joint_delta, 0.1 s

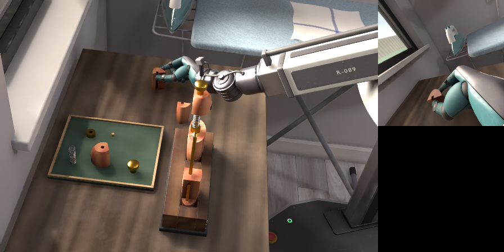R joints 31 59 39 -109 -27 -161, 570 -399 54, 87 -31 -38, -35 -94 -4, 5, tips 15 27 121, 16 61 122, 7 32 70, -8 29 64, -17 31 57. Torso joints 710. Base. Camera 930 810 1053, -26 -68 -69, -96 28 9

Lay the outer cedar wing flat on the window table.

R500500500500500500501t500500500i500501500m500500500r500500501l500500501 B500500500
